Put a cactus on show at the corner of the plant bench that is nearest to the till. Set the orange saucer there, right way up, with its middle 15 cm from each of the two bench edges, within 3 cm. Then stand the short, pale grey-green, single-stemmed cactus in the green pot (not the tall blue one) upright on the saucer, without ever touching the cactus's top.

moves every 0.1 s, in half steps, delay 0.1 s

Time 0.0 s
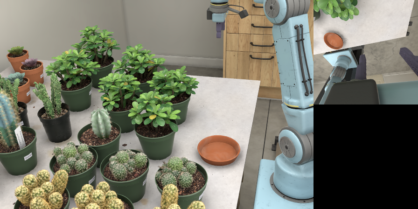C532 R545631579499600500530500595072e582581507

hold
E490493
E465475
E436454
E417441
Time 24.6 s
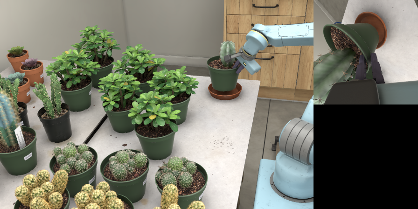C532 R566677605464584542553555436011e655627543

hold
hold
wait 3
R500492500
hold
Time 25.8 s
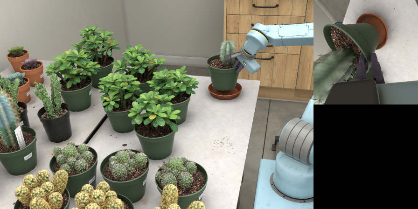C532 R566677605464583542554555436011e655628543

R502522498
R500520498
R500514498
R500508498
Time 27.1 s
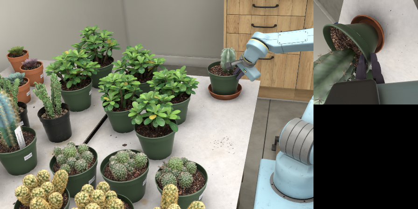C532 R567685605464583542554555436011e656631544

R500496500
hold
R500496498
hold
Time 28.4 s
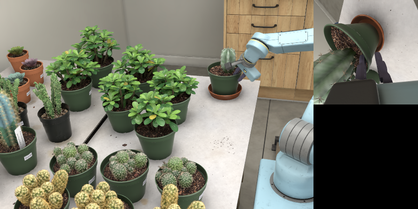C532 R567685605464583543554556437020e656631544

R516462481
R522458472
R532454464
R538448455
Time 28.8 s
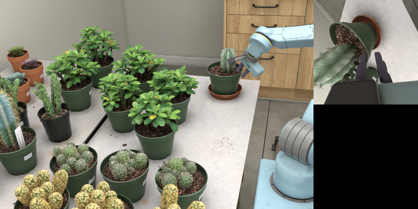C532 R570678601465584542554554436020e659626539

R536454457
R530462466e528492457
R519478479
R506492491
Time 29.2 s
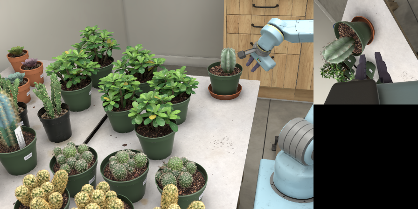C532 R578668591465584542554555436020e665622527

hold
hold
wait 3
R502502502
hold
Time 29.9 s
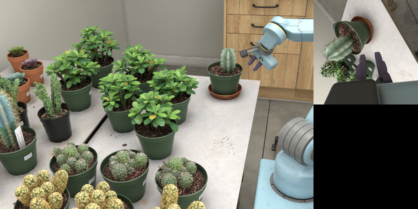C532 R579667590465584542554554436020e666622526

hold
hold
hold
hold
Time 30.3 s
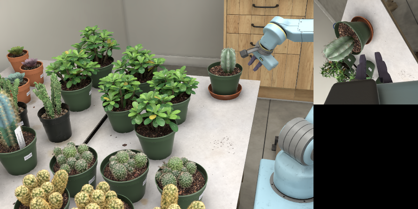C532 R579667591465584542554554436020e666622526

hold
hold
hold
hold
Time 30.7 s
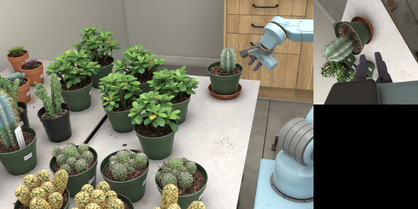C532 R579667591465584542554554436020e666622526

done
